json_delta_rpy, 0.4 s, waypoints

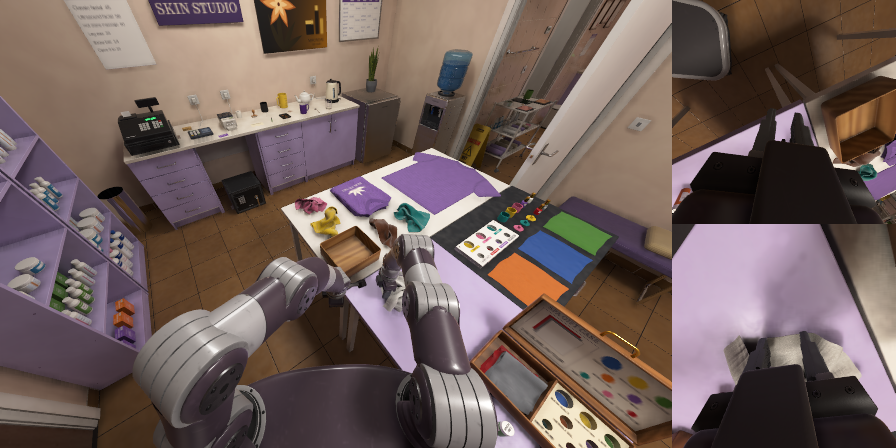R 513 -255 821, 1 0 -100, 100 6 1, 44. L 421 -29 959, 24 0 -97, 97 -3 24, 24. Base. Camera 25 -7 1755, 70 -4 -71, -6 -100 0

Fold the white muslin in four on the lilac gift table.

{"right": {"position": {"x": 1.1, "y": -0.1, "z": -11.9}}, "left": {"position": {"x": -0.2, "y": 0.1, "z": 0.1}}}
